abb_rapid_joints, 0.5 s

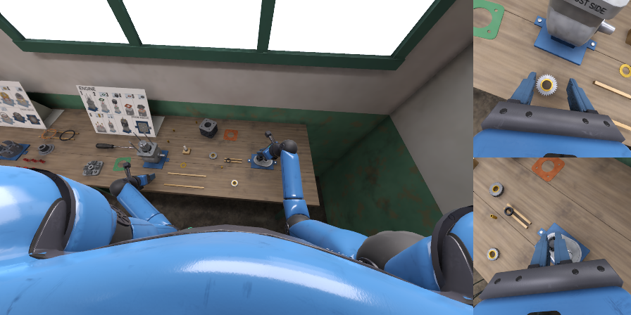R joints -4 9 92 24 -76 135, 575 -89 105, 38 43 -82, 75 -66 0, 14. L joints 56 0 92 26 -67 131, 400 538 40, 56 13 -82, 22 -98 0, 62. Torso joints 801. Base. Head 5 60. Camera 97 6 860, 50 4 -87, 9 -100 0
T_ROB_R: MoveAbsJ [-4.2,9.0,92.1,24.4,-76.0,135.1], vmax, fine, tool0;
T_ROB_R: g_MoveTo 14.0;
T_ROB_L: MoveAbsJ [56.4,-0.5,91.8,25.5,-66.7,131.3], vmax, fine, tool0;
T_ROB_L: g_MoveTo 62.0;
Set_torso [801.3];
Set_base [0.0,0.0,0.0];
Set_head [4.9,60.0];

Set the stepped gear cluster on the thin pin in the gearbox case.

T_ROB_R: MoveAbsJ [-4.2,8.8,90.4,24.6,-74.2,134.3], vmax, fine, tool0;
T_ROB_R: g_MoveTo 0.0;
Set_base [0.2,0.0,0.0];
Set_head [4.9,59.9];
